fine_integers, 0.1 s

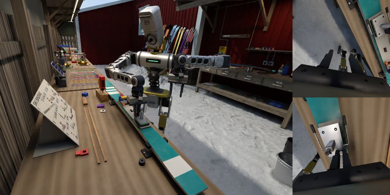R 488 14 109, 0 0 -100, 70 -71 0, 9. L 370 222 234, 0 0 -100, 0 -100 0, 50. Base. Camera 1209 271 515, -90 -25 -36, -29 95 6
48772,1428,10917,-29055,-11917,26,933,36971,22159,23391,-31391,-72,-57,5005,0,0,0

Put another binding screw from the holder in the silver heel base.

48771,1429,10517,-29055,-11918,17,13,36968,22162,23389,-31398,-73,-55,5005,-1,2,2
